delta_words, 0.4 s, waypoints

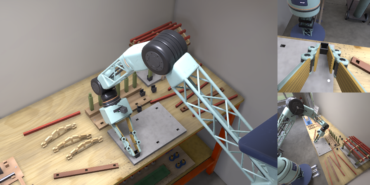R 15 1348 837, 43 70 -57, -80 0 -60, 22. Base. Camera 1379, 2 75 66, 100 -3 0

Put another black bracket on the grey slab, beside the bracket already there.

R down 3 tipaway 0 open 14
